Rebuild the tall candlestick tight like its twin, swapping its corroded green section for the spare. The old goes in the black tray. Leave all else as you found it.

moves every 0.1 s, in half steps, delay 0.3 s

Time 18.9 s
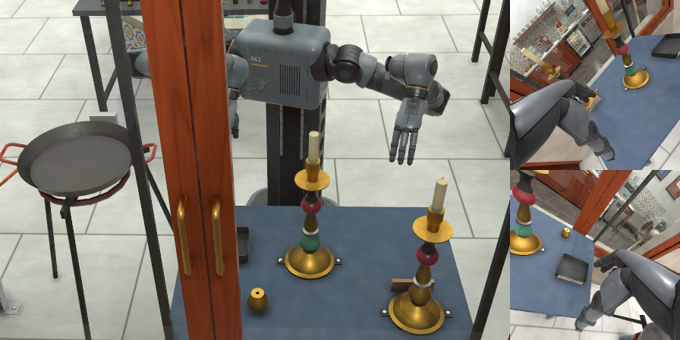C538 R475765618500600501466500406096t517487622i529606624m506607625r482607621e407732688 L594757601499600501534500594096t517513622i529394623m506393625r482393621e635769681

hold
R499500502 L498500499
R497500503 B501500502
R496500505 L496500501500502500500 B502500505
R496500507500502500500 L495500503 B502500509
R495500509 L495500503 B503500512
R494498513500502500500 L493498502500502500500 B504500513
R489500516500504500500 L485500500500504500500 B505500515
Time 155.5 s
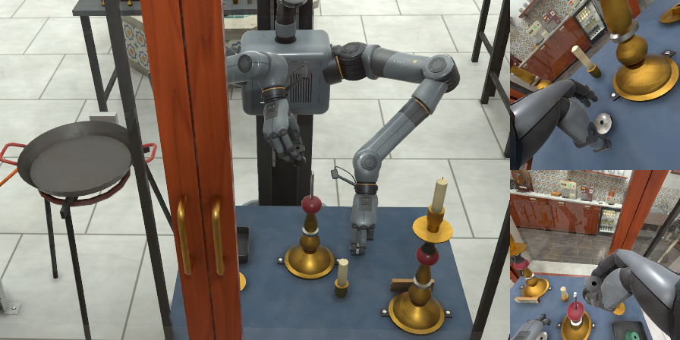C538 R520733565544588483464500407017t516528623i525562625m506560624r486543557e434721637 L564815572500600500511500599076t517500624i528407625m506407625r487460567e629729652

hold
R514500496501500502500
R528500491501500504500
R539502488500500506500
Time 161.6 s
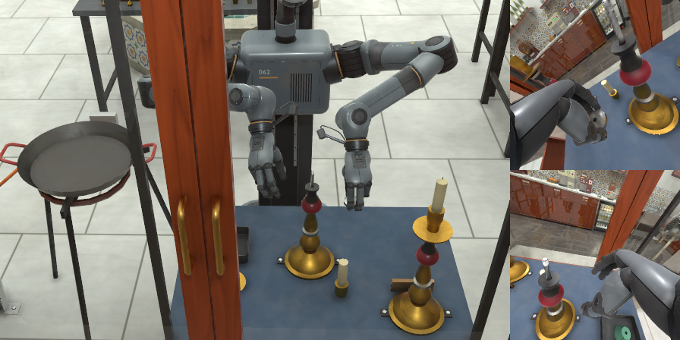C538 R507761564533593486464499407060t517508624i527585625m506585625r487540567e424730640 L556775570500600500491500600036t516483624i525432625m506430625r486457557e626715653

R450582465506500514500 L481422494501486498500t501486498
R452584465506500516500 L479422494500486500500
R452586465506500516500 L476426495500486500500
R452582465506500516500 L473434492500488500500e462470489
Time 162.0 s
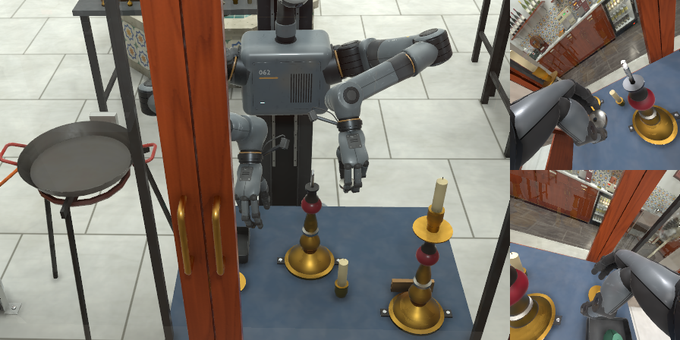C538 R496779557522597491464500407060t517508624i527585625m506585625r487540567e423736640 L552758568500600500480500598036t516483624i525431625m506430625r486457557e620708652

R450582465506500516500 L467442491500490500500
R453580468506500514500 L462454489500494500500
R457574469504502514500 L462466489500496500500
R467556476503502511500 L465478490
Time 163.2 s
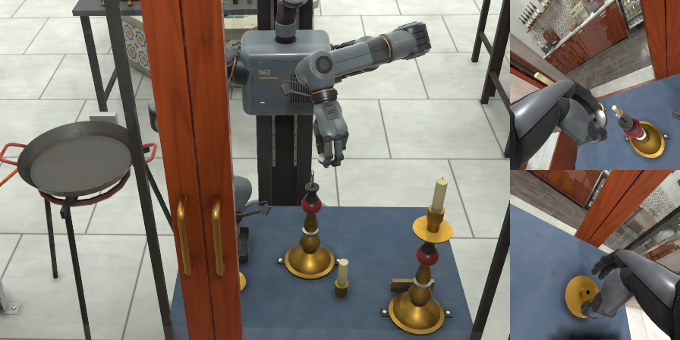C538 R475813543500600500464500407060t517508624i527585625m506585625r487540567e429748636 L538736564500600500468500595036t516483624i525431625m506430625r486457557e603699645

R496540499t500512500i499489500m500488500 L464504487
R496534499t500511500i499489500m500488500 L462508489
R500520500t500510500i499487500m500488500 L473514492
R502504501t500509500i499487500m500488500 L488518497e489500495
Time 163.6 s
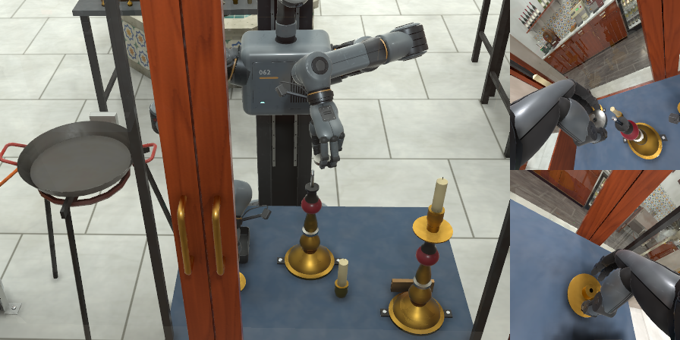C538 R475817543500600500464500407054t517511624i527582625m506582625r487540567e430749636 L535736563500600500468500595036t516483624i525431625m506430625r486457557e600699643

Rt500510500i499493500m500495500 L498522499e498500499
Ri500496500 L500522500
Rt500503499i500497499m500496498r500500499 L501532498
Rt501508497i499493498m500492497r500500497 L501542498
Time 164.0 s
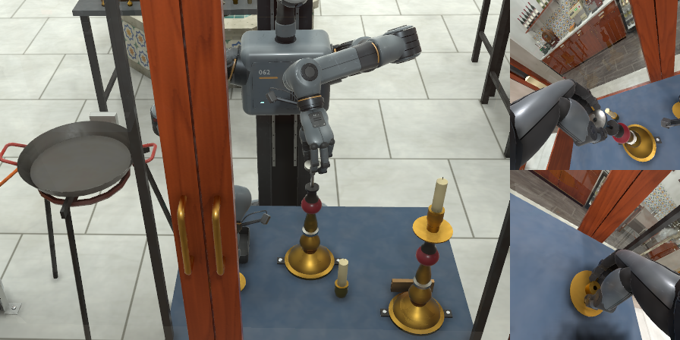C538 R475821543500600500464500407023t517525624i525565625m506565625r487540567e431751636 L529740561500600500468500595036t516483624i525431625m506430625r486457557e595699641

R500504500t501512496i499492497m500490496 L500548500t500485498i500505499m500509497
Rm500492497r500500497 L500550500
Rt502515496i499492498m500490497r500500497 L500540500
Rr500500497 L500528500
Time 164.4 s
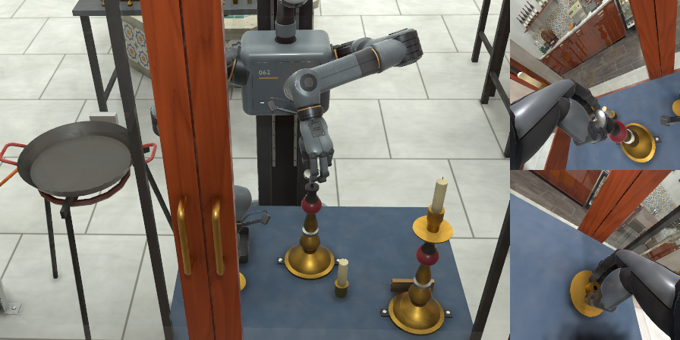C538 R475821543500600500464500407021t517526623i525563625m506565625r487540565e431751636 L529747561500600500468500595036t517483624i525431625m506430625r486457557e596701640

Rr500500497
L500508500
Rt501515496r500501497
Lt501487498
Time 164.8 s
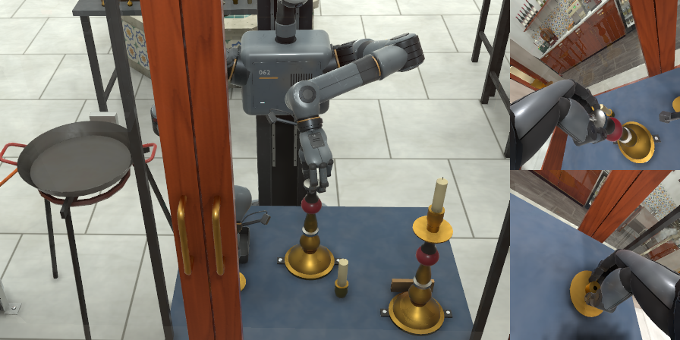C538 R475821543500600500464500407020t517527623i525562625m506564625r487540561e431751636 L529754561500600499468501595036t516483624i525432625m506430625r486457557e597704638

hold
Rt500515496r500501499
Lt500489498i500503499m500507498
L500506500t500496500i500501500m500502500
L500504500t500501500i500499500m500499500
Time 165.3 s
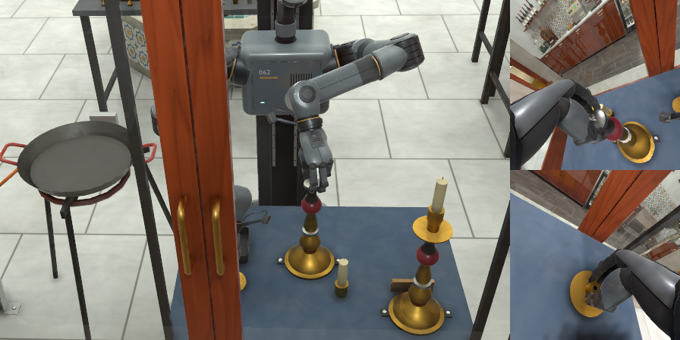C538 R475821543500600500464500407020t517526623i525562625m506563625r487541558e431751636 L529754561500600499468501595036t516483624i525432625m506430624r486457557e597704638

Rt501514497i500494498m500492497r500501499 L501500498t500501500i500499500m500499500
R500500500 L501498498t500502500i500498500m500498500
R500484500t501513497 L500496500t500502500i500497500m500498500
R500464500 L504492501t500505500i501493500m500493500r500501501
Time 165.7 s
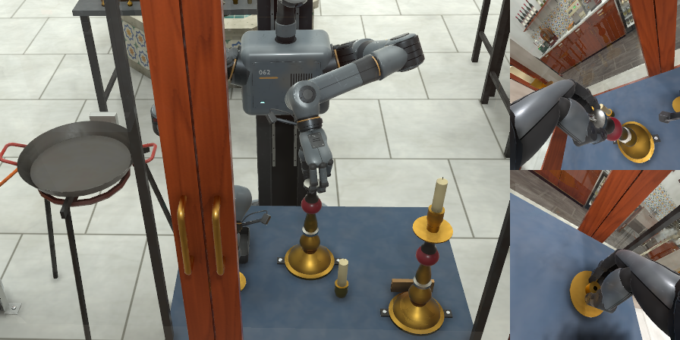C538 R475821543500600500464500407020t516526623i525562625m506563625r487542557e431751635 L529754561500600499468501595038t516484624i526431625m506429625r486457557e597704638

R503434503t501512497i500495498m500493497 L519484507t501509500i501487500m500488500r500501505e513488512
R508414507t500509498i500497499m500494498 L535474514t501512500i502483500m500484500r500503506e527484520
R516402511t501511498i500496499 L550466521t501515500i502482500m500483500r500502507e542488529
R526402518t501512497i500495499m500493497 L561466520t500509500r500501505e549492533
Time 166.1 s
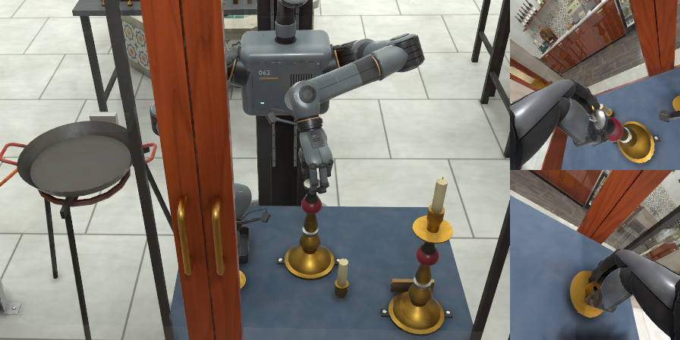C538 R475818543500600500464500407020t516526624i525562625m506563625r486543556e430750636 L529754561500600500468500595045t516487624i526427625m506426625r486457557e598704638

R533406522t501514497i500494499m500492497 L564486508501504504500t500503500e553504532
R539408524 L560512493500508508500r500500502e555516526
R542410527 L548550472500512515500e546532513
R542412527 L533576458499516518500
